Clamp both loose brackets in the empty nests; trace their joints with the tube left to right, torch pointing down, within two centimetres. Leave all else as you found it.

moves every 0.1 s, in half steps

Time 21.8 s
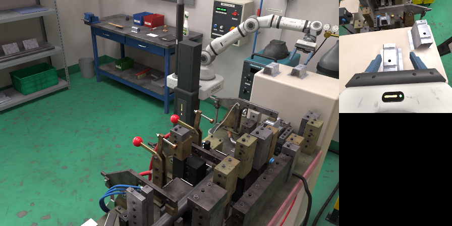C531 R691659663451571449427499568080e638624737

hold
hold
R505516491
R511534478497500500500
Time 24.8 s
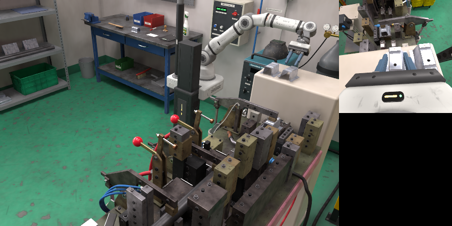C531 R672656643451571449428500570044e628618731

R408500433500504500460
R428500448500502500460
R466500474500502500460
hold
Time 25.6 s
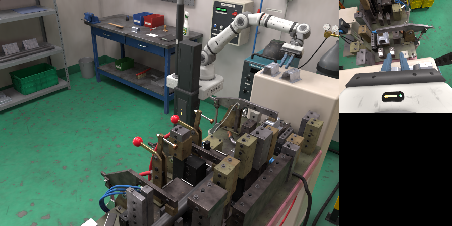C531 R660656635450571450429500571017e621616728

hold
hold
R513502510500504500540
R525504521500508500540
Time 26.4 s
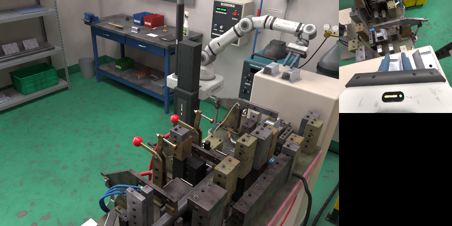C531 R669658641445571455437500577036e628621727

R530506524501510502540
R529504523500508500539
R517502514500506500500
hold
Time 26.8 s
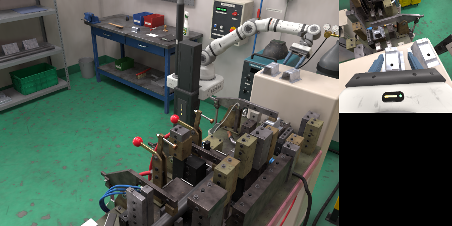C531 R673658645443571458441500581068e633626726

hold
hold
R510518497500496500500
R518538493500494500500
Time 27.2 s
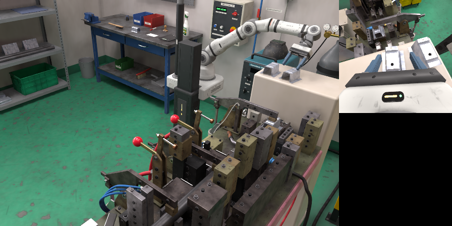C531 R674661645443571458440500580080e634626726

R516550492
R508550491500498500500
R502544490
R501538492
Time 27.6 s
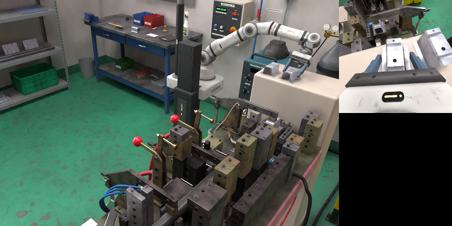C531 R676671643444570457439499579080e635628725

R501524494
hold
R500500500
hold
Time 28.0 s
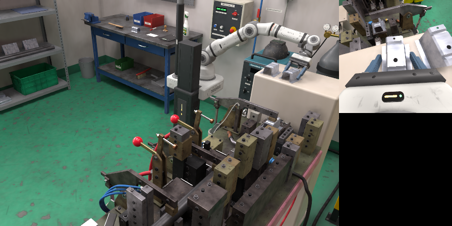C531 R676673642444571457439500579080e635629724

R501500502500500500460
R500500500500500500460
R500500500500500500460
R500500500500500500460
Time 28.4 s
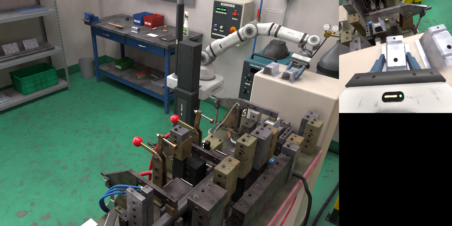C531 R676673642444571457439499579056e635629724

R500500500500500500460
R500500500500500500490
R498496501500500500490
R497484503500500500490
R495468504
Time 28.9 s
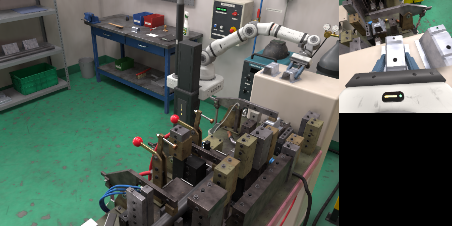C531 R676672642444571457439499579054e635629725

R490458500
R482452494
R466446484500498500500
R449442472500496500500
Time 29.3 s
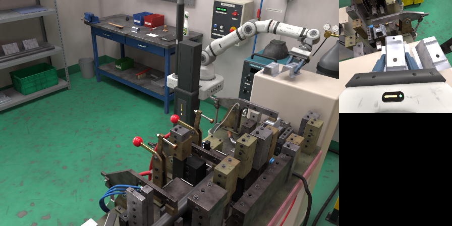C531 R672662641444571457438499579054e632626725

R431456461499492498500
R422474453499488498500
R417490447498488501500
R420498444498488501500
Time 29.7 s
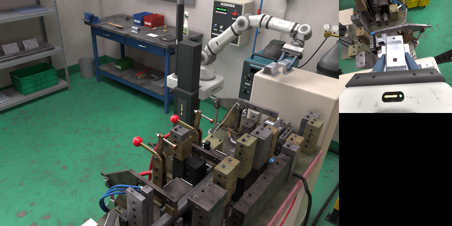C531 R657656632448571452433500574054e621617725

R429506439500492500500
R438508440500496500500
R451510450500498500500
R468508464
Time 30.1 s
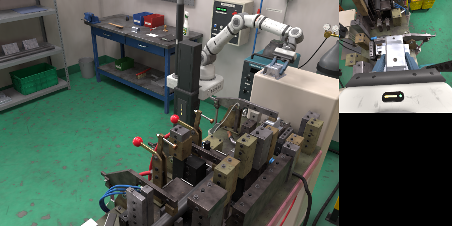C531 R643658619449571451430500571054e614616721

R486502483
R496498495
hold
hold
hold
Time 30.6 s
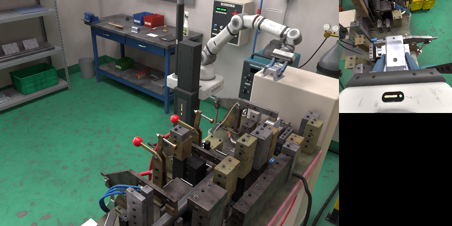C531 R641659617450571450430500571054e614616720

hold
B498500500
B494500500
B489500501
B485500501
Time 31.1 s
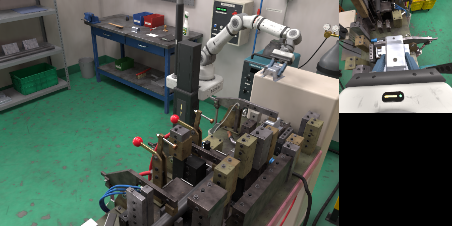C531 R640659615450571450430500571054e612616718

B480500502
B476500503
B472500504
B467500505
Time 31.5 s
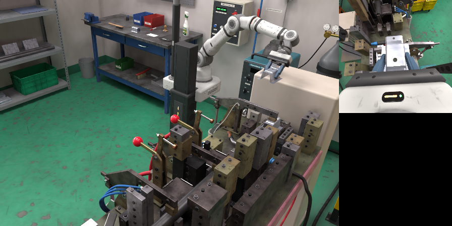C531 R634659608450571450430500571054e606616711

B463500506
B460499507
B458499508
B455499507
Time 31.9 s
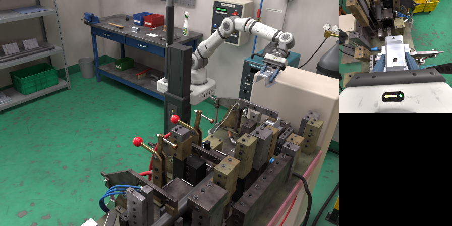C531 R624659596450571450429500571054e595616699

B452498507
B449498506
B448498505
B447498503
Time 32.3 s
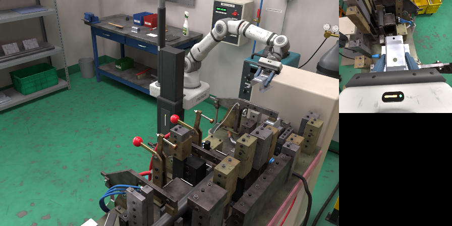C531 R613659582451571449428500569054e583616684

B447498502
B446498501
B446498500
B446498499
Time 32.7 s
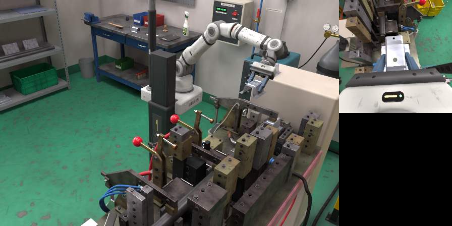C531 R601659566452571448427500568054e569616668

B448498499
B449498499
B451498498
B453498498
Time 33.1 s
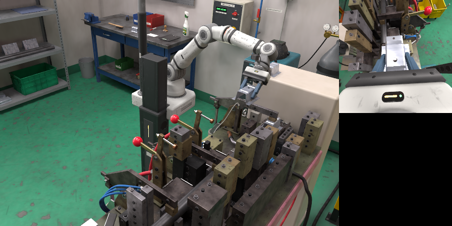C531 R591659553452571448426500567054e556616652

B455498497
B458498496
B461498496
B464498495
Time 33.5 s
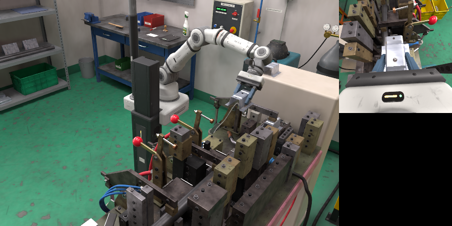C531 R579659538453571447425500566054e545616639

B468498495
B472498494
B477498494
B481498494
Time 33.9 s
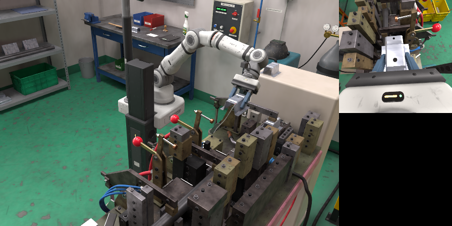C531 R573659529453571447425500566054e538616630

B485498494
B490498494
hold
hold
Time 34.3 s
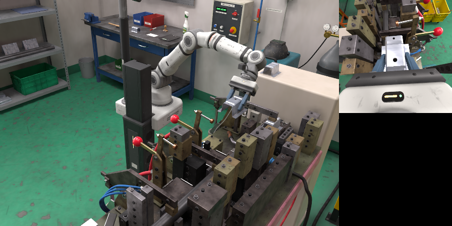C531 R570659525453571447425500566054e535616626

hold
hold
hold
R499502498 B500500500
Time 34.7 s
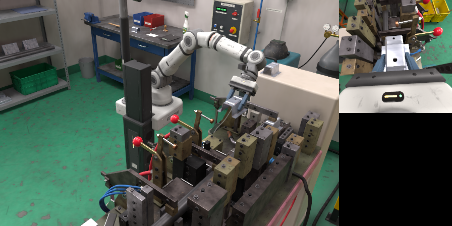C531 R570659525453571447425500566054e535616626

R492518491
R481540480501500502500
R470560467503500503500
R465570461503498503500
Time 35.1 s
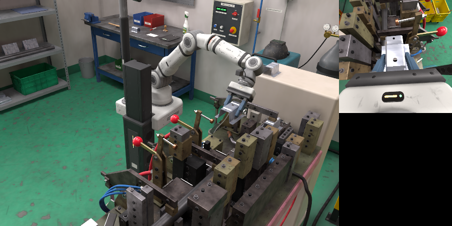C531 R566666521452571448425498566054e535618623

R467574460503498503500
R465574461
R465576461503500503500
R465574461
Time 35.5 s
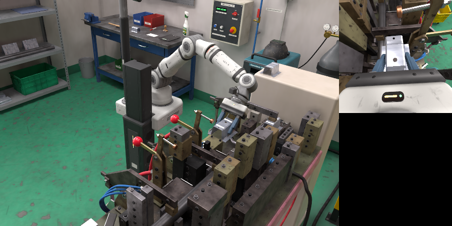C531 R559682513451571449425496566054e534622617

R472566466501498504500
R476556471502498506500
R481550477504500505500
R485546479504500505500
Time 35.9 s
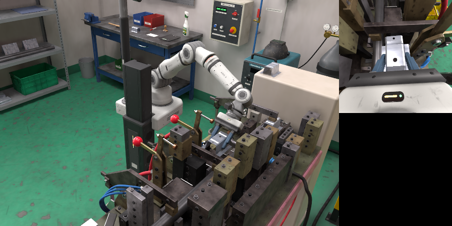C531 R554695506449570450425492565054e534628610

R489540483504500505500
R494536489504500505500
R499532496
R500528500501500502500
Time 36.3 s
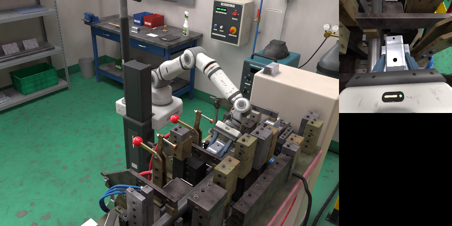C531 R552703503447570452425488565054e535633607

R502520499
R502514499
R503508497499500498500
R504504499497500497500
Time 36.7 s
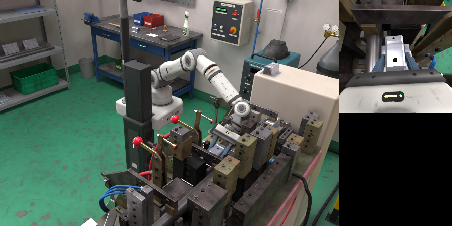C531 R552707503447570452425488565054e536635606

R504502499493500495500
R504502499494500492500
R504504499494500492500
R503504500494500492500
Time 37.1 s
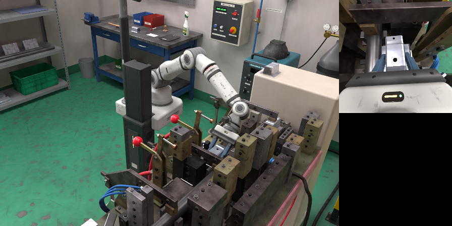C531 R552708503450570450424493565054e535633606

R503506500492500491500
R503506500494500492500
hold
hold
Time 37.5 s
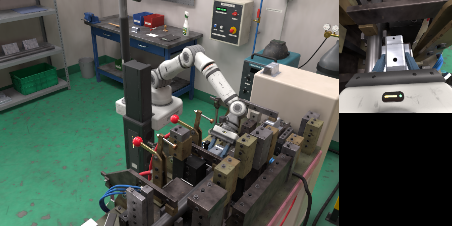C531 R552708503453570446424499565054e534631608

hold
R502500499
hold
hold
hold
R500500500
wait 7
R500500500500500500514
